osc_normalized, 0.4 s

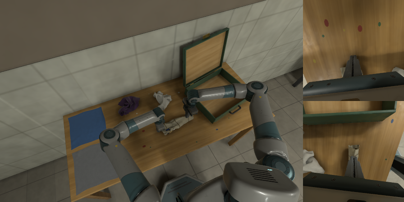R 577 -180 84, 0 0 -100, -100 0 0, 2. L 580 53 13, 0 0 -100, 100 0 0, 2. Base. Camera 139 231 1168, 52 -16 -84, -36 -93 -4

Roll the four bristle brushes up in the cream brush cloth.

[0.000, 0.000, 0.000, 0.000, 0.000, 0.000, 0.94, 0.047, -0.001, 0.020, 0.002, 0.004, 0.000, 0.96, 0.000, 0.000, 0.000]
